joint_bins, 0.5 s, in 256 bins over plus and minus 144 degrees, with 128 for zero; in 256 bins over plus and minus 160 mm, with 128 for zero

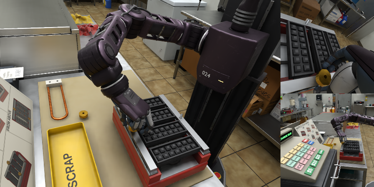R joints 106 20 -108 62 145 -79 -81, 530 -20 116, 0 0 -100, -43 91 0, 38, tips 13 14 104, 20 64 105, 5 65 105, -8 34 52, -18 33 47. Torso joints 537. Base. Camera 797 207 484, -62 -51 -60, -70 71 11

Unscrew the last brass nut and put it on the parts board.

145 133 108 157 113 169 190 122 128 128 128 128 128 128 128 128 128 128 128 129 128 128 129 128 128 128 128
